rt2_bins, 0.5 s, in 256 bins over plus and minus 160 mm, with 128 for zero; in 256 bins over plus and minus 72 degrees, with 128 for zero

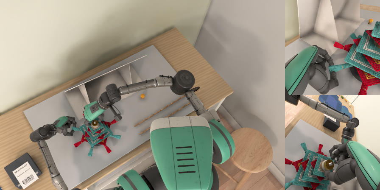R 467 168 981, 1 -2 -100, 19 98 -2, 21, tips 15 22 124, 15 72 125, 6 43 73, -10 40 63, -21 38 57. L 544 249 842, -37 -43 -82, -77 64 1, 5, tips 16 -31 108, 19 -57 110, 6 -45 63, -10 -43 55, -22 -42 51. Base. Camera -45 374 2261, 35 -33 -88, -57 -82 8

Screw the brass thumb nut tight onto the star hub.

0 127 128 128 128 130 200 228 128 135 128 128 123 128 128 128 129 128 128 129 128 129 130 128 128 128 128 128 128 255 128 128 128 128 128 128 128 128 128 128 128 128 128 128 128 128 128 128
